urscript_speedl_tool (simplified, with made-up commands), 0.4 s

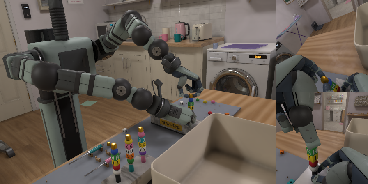R 155 343 673, 46 67 59, 79 0 -61, 1, tips 12 29 104, 13 48 105, 6 37 57, -8 35 50. L 163 269 684, 3 97 -25, -99 0 -12, 6, tips 14 -24 91, 16 -48 92, 5 -36 63, -8 -34 56. Base. Camera 410, -3 32 95, 100 8 0

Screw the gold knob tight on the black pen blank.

right: speedl(in_tool([0.002, 0.000, 0.002, 0.00, 0.00, 0.00]), a=5)
right: rq_move(255)
right: set_thumb([0.000, 0.000, 0.000])
right: set_index([0.000, 0.000, 0.000])
right: set_middle([0.000, 0.000, 0.000])
right: set_ring([0.000, 0.000, 0.000])
left: speedl(in_tool([0.003, 0.002, -0.001, -0.45, 0.00, 1.69]), a=5)
left: rq_move(244)
left: set_thumb([0.000, -0.008, -0.003])
left: set_index([0.000, 0.009, -0.004])
left: set_middle([0.000, 0.000, -0.003])
left: set_ring([0.000, 0.000, -0.003])
set_base([0.000, 0.000, 0.000])
